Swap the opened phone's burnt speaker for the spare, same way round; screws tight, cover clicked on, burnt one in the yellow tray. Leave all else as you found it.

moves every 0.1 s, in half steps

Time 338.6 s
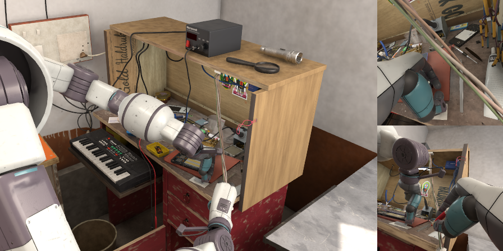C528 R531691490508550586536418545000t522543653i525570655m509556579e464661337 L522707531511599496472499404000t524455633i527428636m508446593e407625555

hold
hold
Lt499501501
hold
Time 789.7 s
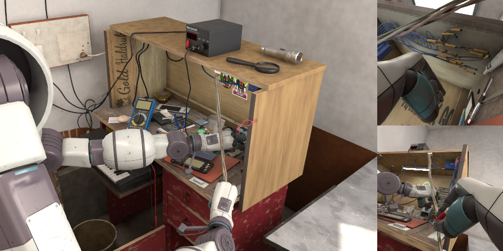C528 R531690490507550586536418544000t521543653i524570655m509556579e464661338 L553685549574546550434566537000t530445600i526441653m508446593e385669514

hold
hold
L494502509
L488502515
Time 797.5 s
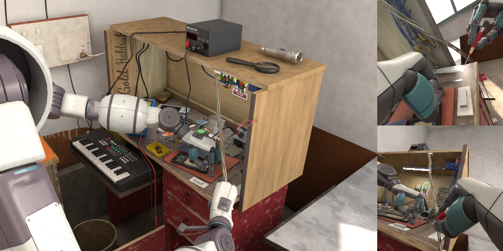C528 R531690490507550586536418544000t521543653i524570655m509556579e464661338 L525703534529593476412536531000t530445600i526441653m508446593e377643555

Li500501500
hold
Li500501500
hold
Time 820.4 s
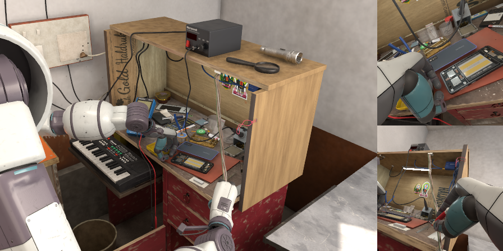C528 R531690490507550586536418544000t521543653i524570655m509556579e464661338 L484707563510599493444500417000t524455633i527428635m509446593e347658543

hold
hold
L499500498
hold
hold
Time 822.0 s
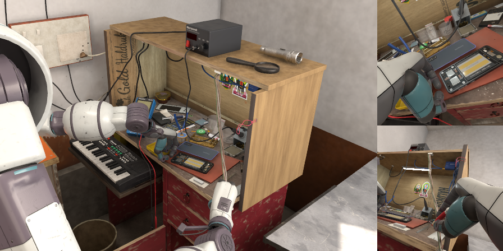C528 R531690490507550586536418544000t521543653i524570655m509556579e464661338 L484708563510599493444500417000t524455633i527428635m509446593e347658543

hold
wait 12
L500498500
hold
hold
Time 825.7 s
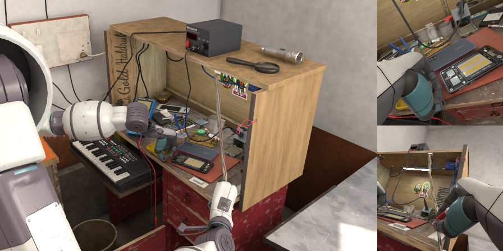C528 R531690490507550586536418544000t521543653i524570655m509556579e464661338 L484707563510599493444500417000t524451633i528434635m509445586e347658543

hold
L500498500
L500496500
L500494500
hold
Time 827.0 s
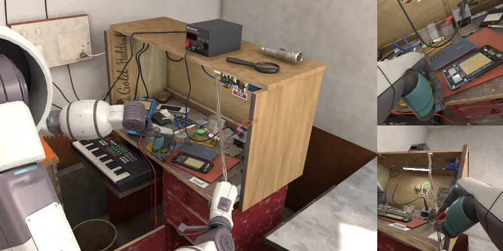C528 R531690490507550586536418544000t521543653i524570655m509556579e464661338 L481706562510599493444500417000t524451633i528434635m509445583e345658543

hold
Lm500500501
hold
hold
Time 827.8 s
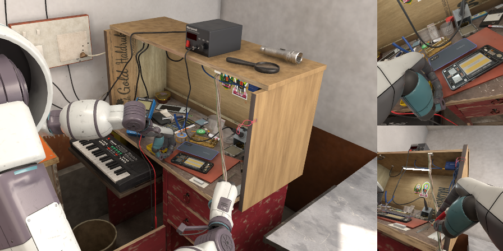C528 R531690490507550586536418544000t521543653i524570655m509556579e464661338 L481706562510599493444500417000t524451633i528434635m509445585e345658543

hold
hold
Lt500499499i500501499
hold
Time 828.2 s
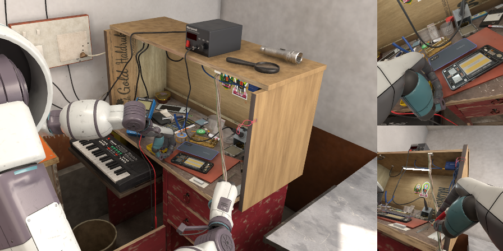C528 R531690490507550586536418544000t521543653i524570655m509556579e464661338 L481706562510599493444500417000t524451633i528434635m509445585e345658543

hold
hold
hold
Li500502499
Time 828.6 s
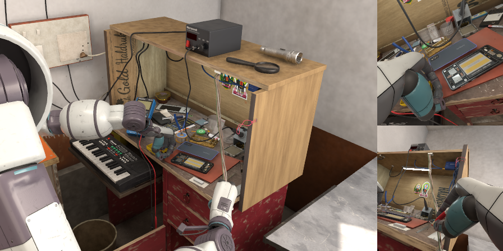C528 R531690490507550586536418544000t521543653i524570655m509556579e464661338 L481706562510599493444500417000t524451633i528434635m509445585e345658543

hold
hold
Lt500498500
hold
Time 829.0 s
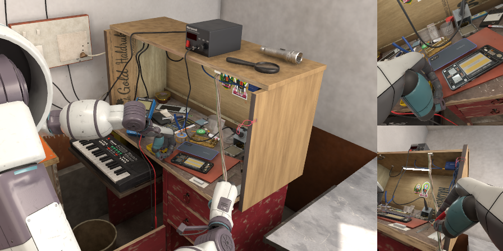C528 R531690490507550586536418544000t521543653i524570655m509556579e464661338 L481706562510599493444500417000t524451633i528434635m509445585e345658543

hold
hold
hold
Lt500499499i500501499
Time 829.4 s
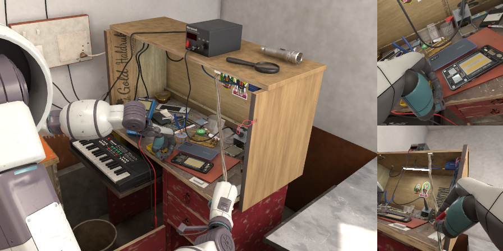C528 R531690490507550586536418544000t521543653i524570655m509556579e464661338 L481706562510599493444500417000t524451633i528434635m509445585e345658543

hold
hold
hold
hold
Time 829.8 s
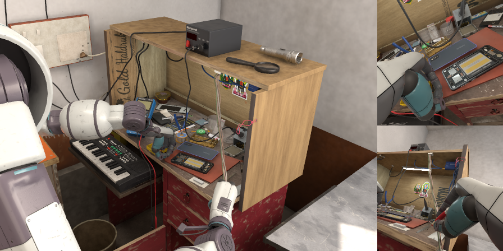C528 R531690490507550586536418544000t521543653i524570655m509556579e464661338 L481706562510599493444500417000t524451633i528434635m509445585e345658543

hold
hold
L500494500
L500490500
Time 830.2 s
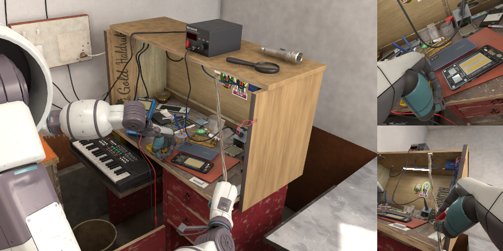C528 R531690490507550586536418544000t521543653i524570655m509556579e464661338 L481706562510599493444500417000t524451633i528434635m509445585e345658543

L505490497500502500500
L513492491500506500500
L526496485500510500500
L536498482501512502500
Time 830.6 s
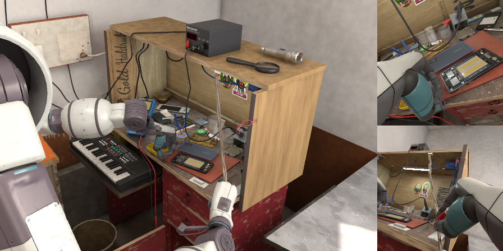C528 R531690490507550586536418544000t521543653i524570655m509556579e464661338 L484704561510599493441500420000t524451633i528434635m509445585e347658543

L540500477499512503500
L540500477500514500500
L540498477499514498500e529494505
L538500478500514500500
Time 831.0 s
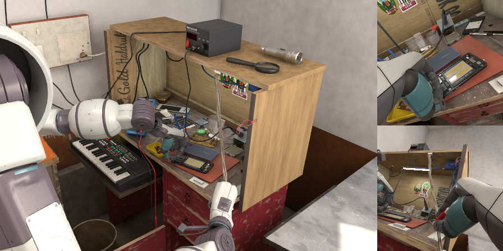C528 R531690490507550586536418544000t521543653i524570655m509556579e464661338 L491704556509599492434500425000t524451633i528434635m509445585e354657543

L541498478500514500500
L540502477500514500500
L541500478500512500500
L540498477499512498500
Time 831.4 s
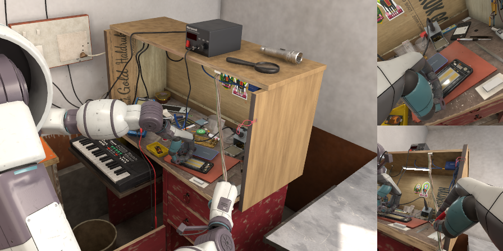C528 R531690490507550586536418544000t521543653i524570655m509556579e464661338 L500704551507599491426500432000t524451633i528434635m509445585e361657543

L540498477499514498500
L539498479500514500500
L541498478500514500500
L540500477500514500500
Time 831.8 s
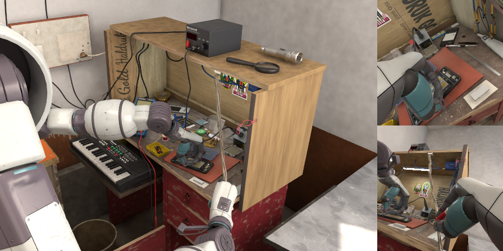C528 R531690490508550586536418544000t521543653i524570655m509556579e464661338 L508704546506599490420499440000t524451633i528434635m509445585e369656543

L538498482499512498500e531490504
L538498489499512498500
L536500508500512500500
L535500520500512500500
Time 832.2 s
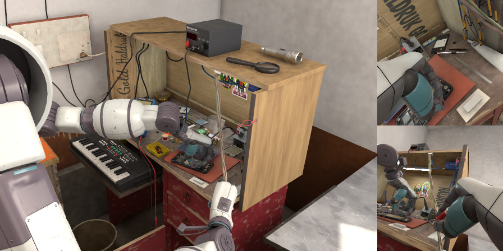C528 R531690490508550586536418544000t521543653i524570655m509556579e464661338 L516704544506599490415499447000t524451633i528434635m509445585e376654543

L534500530499512498500
L534500530499512498500
L534500530500510500500
L529502526500510500500
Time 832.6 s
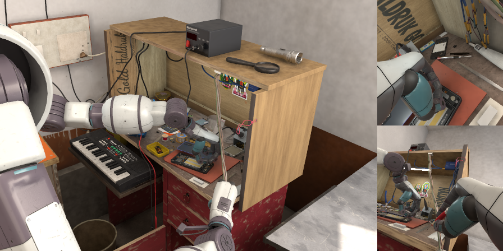C528 R531690490508550586536418544000t521543653i524570655m509556579e464661338 L523704550504599489411499455000t524451633i528434635m509445585e382649545

L518504517
L507506507
hold
hold
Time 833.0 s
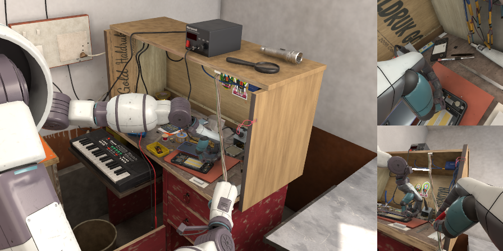C528 R531690490507550586536418544000t521543653i524570655m509556579e464661338 L526705552504599489410499457000t524451633i528434635m509445585e385648546

hold
hold
hold
hold
L496502498
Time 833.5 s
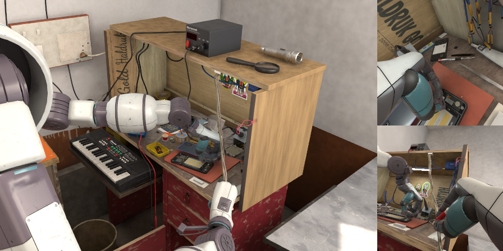C528 R531690490507550586536418544000t521543653i524570655m509556579e464661338 L526705552505599489410499457000t524451633i528434635m509445585e385648546

L495504496502502499500
hold
hold
hold
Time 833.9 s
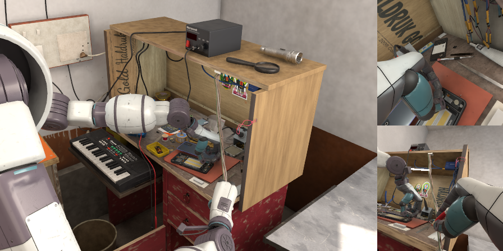C528 R531690490507550586536418544000t521543653i524570655m509556579e464661338 L525705552505599489409500458000t524451633i528434635m509445585e384649546

hold
hold
L501500497
hold
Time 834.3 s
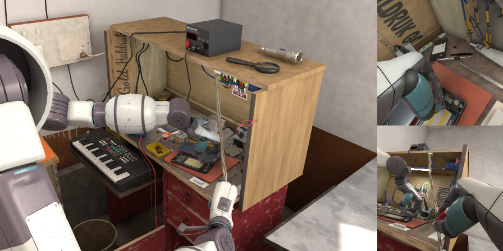C528 R531690490507550586536418544000t521543653i524570655m509556579e464661338 L525705552505599489409500458000t524451633i528434635m509445585e384649546

L501502497
L500504500
hold
L500502500
L500502500
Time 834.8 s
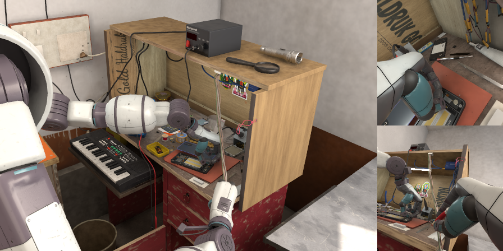C528 R531690490507550586536418544000t521543653i524570655m509556579e464661338 L525706552505599489409500458000t524451633i528434635m509445585e384649545

L500504500
hold
L500504500
Li500502500
L500500500
hold
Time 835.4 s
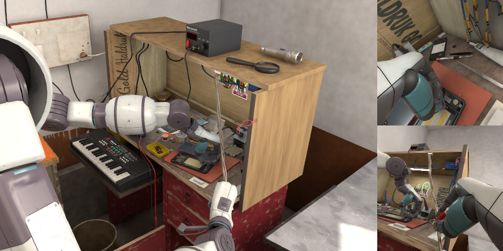C528 R531690490507550586536418544000t521543653i524570655m509556579e464661338 L525706552505599489409500458000t524451633i528434635m509445585e384649545

hold
hold
hold
hold
hold
L499502498
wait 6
L497500499
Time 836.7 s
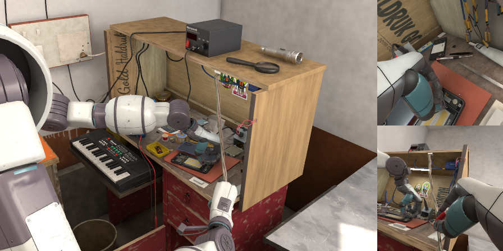C528 R531690490507550586536418544000t521543653i524570655m509556579e464661338 L525706552505599489409500458000t524451633i528434635m509445585e384649545

hold
hold
hold
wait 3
L500498500
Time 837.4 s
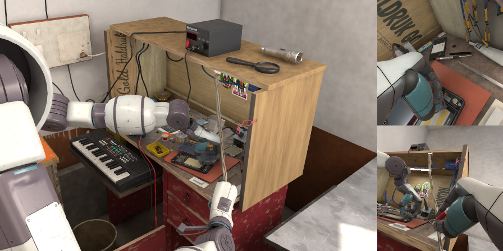C528 R531690490507550586536418544000t521543653i524570655m509556579e464661338 L525706551505599489409500458000t524451633i528434635m509445585e383649545

L498496501
Rt502508498i502490497 L496494501500496500500
L489496502500494500500
L481498500500490500500
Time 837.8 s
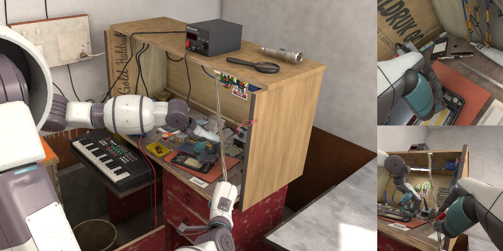C528 R531690490507550586536418544000t522543653i525569655m509556579e464661338 L524705551505599489410500456000t524451633i528434636m509445585e382650545

L473498503500486500500
L471496502498482501500
L472498504498482501500
L472500501500484500500
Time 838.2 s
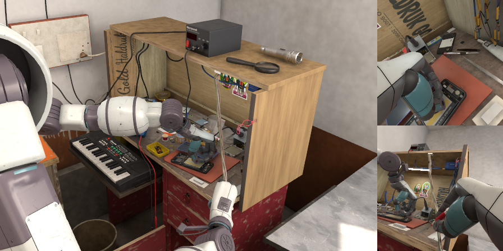C528 R531690490507550586536418544000t522542653i525569655m509556579e464661338 L518704552506599489417500445000t524451633i528434636m509445585e377652544

L472504501500484500500
L471504502500482500500
L473502503500484500500i500501499
L482502502500490500500
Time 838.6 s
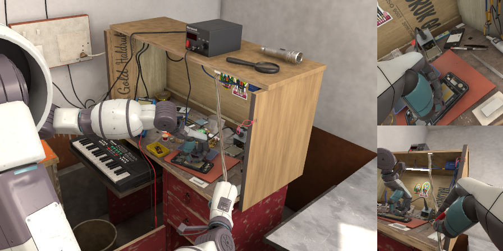C528 R531690490507550586536418544000t522542653i525569655m509556579e464661338 L513705553508599490423500436000t524451633i528434635m509445585e372655542

hold
hold
hold
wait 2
L500504500
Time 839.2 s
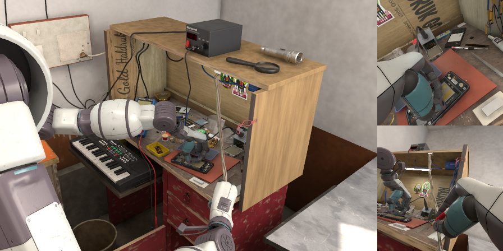C528 R531690490507550586536418544000t522542653i525569655m509556579e464661338 L512705553508599490424500435000t524451633i528434635m509445585e372656542

L500506500
hold
hold
hold
L499502498
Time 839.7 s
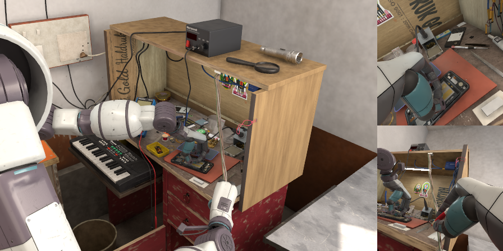C528 R531690490507550586536418544000t522542653i525569655m509556579e464661338 L512706553508599490424500435000t524451633i528434635m509445585e372656542

hold
L500502500
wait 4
L500502500
hold
Lt500497499i500502499
Lt500498500
hold
hold
Lt500499500i500501500m500500501
Lt501502500i500498500m500500503
Lt500504500i499495500m500500506
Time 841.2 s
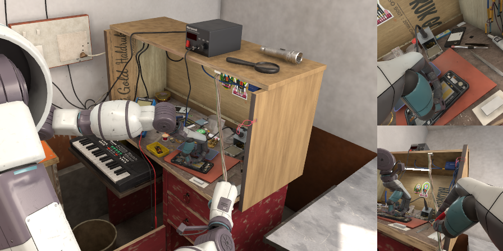C528 R531690490507550586536418544000t522542653i525569655m509556579e464661338 L512706553508599490424500435000t524451633i528434635m509445586e372656542

Lt500505500i499494500m500500506
Li499495501m500501504
Lt500504501i499496501m500500502
hold
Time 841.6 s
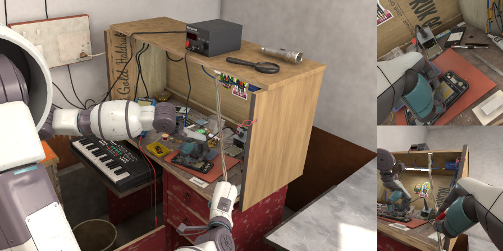C528 R531690490507550586536418544000t522542653i525569655m509556579e464661338 L512706553508599490424500435000t524456633i527428635m509446593e372656542

hold
Lt500502501
Li500498501
hold
Lt500501502
L500498500t500501501
L500496500t500499500i500501500m500500498
L500494500i500502499m500500497
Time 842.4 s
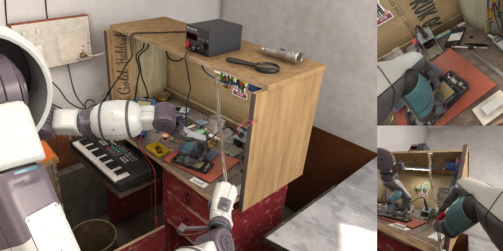C528 R531690490507550586536418544000t522542653i525569655m509556579e464661338 L512706553508599490424500435000t524456633i527426636m509446592e372656542

L498492501i500502500m500500501
Rt503509498i501492497 L493492504
L485494507
L480494510
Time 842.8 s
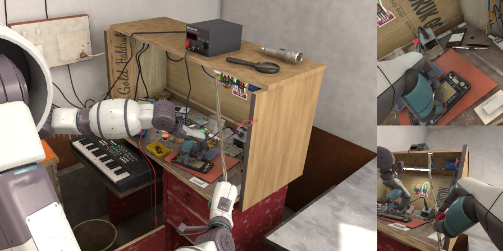C528 R531690490507550586536418544000t523542653i525569655m509556579e464661338 L510704554508599490424500435000t524456633i527428636m509446593e370656543

L484496508
hold
hold
L500500500
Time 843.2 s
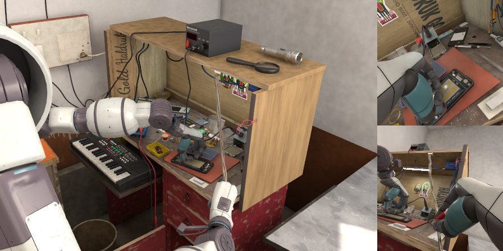C528 R531690490507550586536418544000t523542653i525569655m509556579e464661338 L508704555508599490424500435000t524456633i527428636m509446593e368656543

hold
L484500505500498500500e485496507
L458502513500492500500e463500510
L437502520500488500500
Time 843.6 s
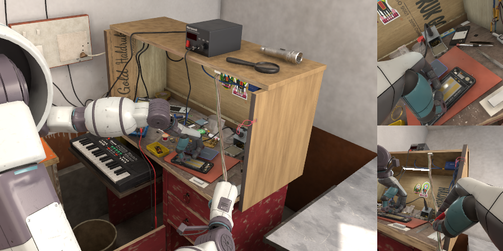C528 R531690490507550586536418544000t523542653i525569655m509556579e464661338 L506703555508599490425500434000t524456633i527428636m509446593e365655544

L429502520500486500500
L430500521500486500500
Rt501509497 L433500522501488502500
L438502519499488503500
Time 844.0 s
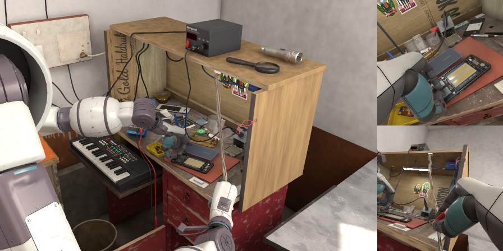C528 R531690490507550586536418544000t523542653i525569655m509556579e464661338 L491704560509599492432500427000t524456633i527428636m509446593e352656545

L444504517498490501500
L460506512500492500500e464496504
L478510507
L497510502
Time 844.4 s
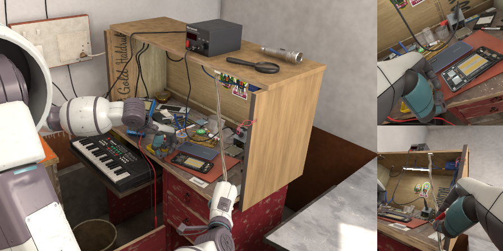C528 R531690490507550586536418544000t523542653i525569655m509556579e464661338 L482704563510599492436500423000t524456633i527428636m509446593e344656546

L500512500
L502508499
hold
hold
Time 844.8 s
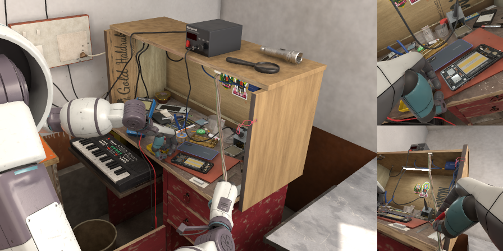C528 R531690490507550586536418544000t523542653i525569655m509556579e464661338 L482706563509599492436500423000t524456633i527428636m509446593e344656545

hold
L500502500
L498506501
L496508505
L493504507
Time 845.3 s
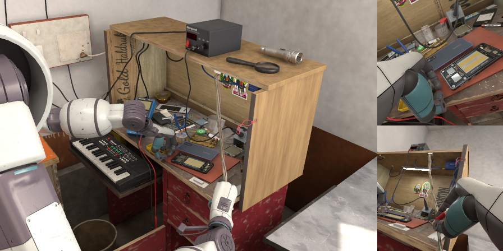C528 R531690490507550586536418544000t523542653i525569655m509556579e464661338 L482707563509599492436500423000t524456633i527428636m509446593e344656545

L493500507
L493500507
L494500509
L492500510
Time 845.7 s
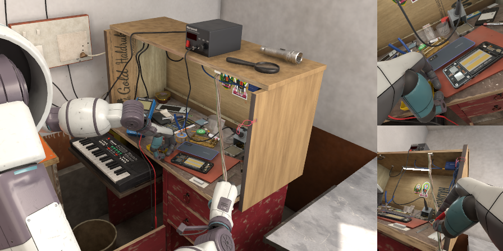C528 R531690490507550586536418544000t523542653i525569655m509556579e464661338 L481707565509599492436500423000t524456633i527428636m509446593e342656545

L492500510
L492500510
L494498509
Rt500509498 L493498507
